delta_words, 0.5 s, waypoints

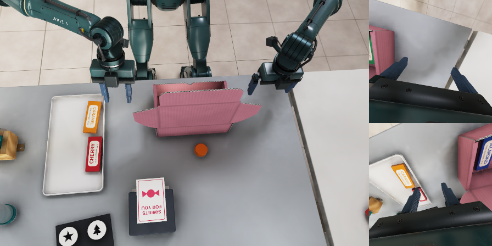R -157 741 385, 0 94 -33, 100 1 0, 54. L 304 763 438, 0 100 0, 99 0 10, 110. Base. Camera 1635, 5 92 39, 100 -5 0

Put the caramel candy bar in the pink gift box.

R left 95 down 33 near 5 cw 2 L right 0 B500500500
